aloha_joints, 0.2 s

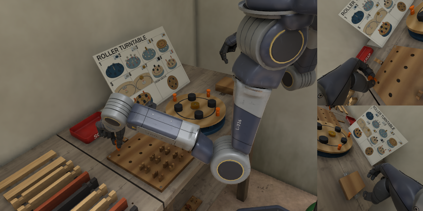R joints 35 17 -3 111 35 -106 -47, 420 -291 934, 0 0 -100, 84 54 0, 42, tips 15 18 124, 24 75 125, 6 75 125, -10 40 66, -22 39 60. L joints 53 17 -23 95 36 -81 -49, 477 347 867, 9 2 -100, -92 38 -7, 5, tips 15 -36 125, 24 -55 126, 6 -57 126, -10 -41 61, -22 -40 55. Torso joints 614. Base. Camera -106 714 1413, 61 -59 -53, -74 -67 -9
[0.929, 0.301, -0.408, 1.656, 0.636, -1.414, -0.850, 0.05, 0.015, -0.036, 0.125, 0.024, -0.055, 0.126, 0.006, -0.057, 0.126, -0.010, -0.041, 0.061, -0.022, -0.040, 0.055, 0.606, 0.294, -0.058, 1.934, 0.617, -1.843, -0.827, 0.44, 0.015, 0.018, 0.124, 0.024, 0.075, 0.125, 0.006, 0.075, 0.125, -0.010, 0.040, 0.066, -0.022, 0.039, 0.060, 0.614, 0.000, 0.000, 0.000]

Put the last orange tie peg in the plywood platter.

[0.905, 0.274, -0.433, 1.799, 0.599, -1.489, -0.742, 0.00, 0.015, -0.041, 0.123, 0.023, -0.053, 0.125, 0.006, -0.053, 0.124, -0.010, -0.041, 0.060, -0.020, -0.039, 0.056, 0.607, 0.295, -0.057, 1.934, 0.618, -1.844, -0.827, 0.44, 0.014, 0.018, 0.124, 0.024, 0.075, 0.125, 0.006, 0.075, 0.125, -0.010, 0.040, 0.066, -0.021, 0.039, 0.060, 0.614, 0.000, 0.000, 0.000]
